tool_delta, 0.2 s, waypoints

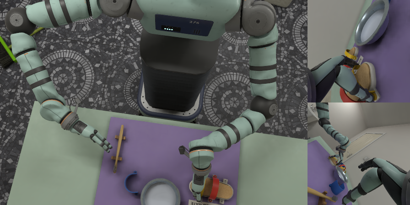R -179 1020 147, 48 73 -49, 65 -67 -37, 81, tips 13 -8 104, 18 87 105, 4 87 106. L 172 1135 12, 30 95 -7, 23 0 97, 81, tips 9 7 104, 16 -87 105, 2 -86 105. Base. Camera 1170, 0 96 28, 100 0 0

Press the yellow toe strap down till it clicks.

R485504526503518523500t500500500i500500500m500500500 L499501500500500500500t500501500i500499500m500498500 B500500500
